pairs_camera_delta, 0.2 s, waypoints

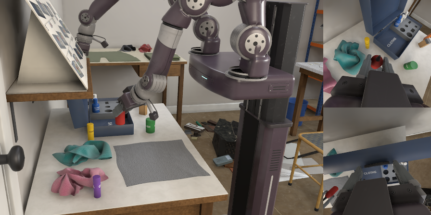R -357 -166 1364, -23 93 29, -23 -34 91, 90. L -150 13 1153, -57 42 71, 68 -24 69, 34. Base. Camera 574, 3 -94 -35

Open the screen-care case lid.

R: position x=+3 y=-11 z=-4 | L: position x=-7 y=-9 z=+25 rotation rx=+0.0 ry=+0.2 rz=+0.1 grip=-3 | base forward=+0 left=+0 turn_left=+0.0
